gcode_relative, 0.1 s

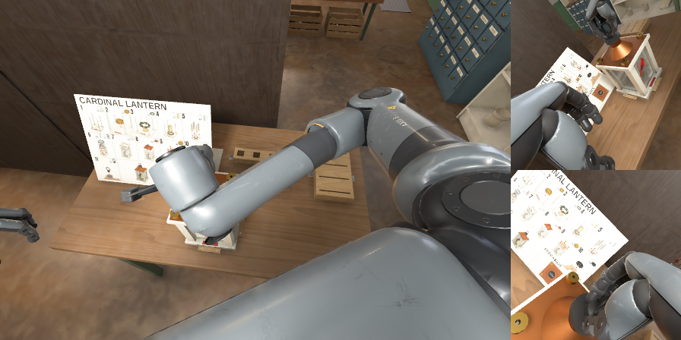R 413 -11 1125, 1 1 -100, 97 -26 1, 16, tips 17 30 123, 25 61 124, 6 63 124, -13 42 57. L 385 330 1167, -1 0 -100, -50 87 1, 45, tips 17 -16 123, 26 -77 125, 6 -77 125, -13 -40 66. Base. Head -23 57. Camera 114 -26 1593, 50 -21 -84, -39 -92 0

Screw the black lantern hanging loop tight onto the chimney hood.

T1 G91 G1 X-0.4 Y-0.7 Z1.0 A0.2 B-0.2 C0.7 S2.0
T1 M100 (thumb) 0.0 -7.0 2.0
T1 M100 (index) 0.0 2.0 1.0
T1 M100 (middle) 0.0 3.0 2.0
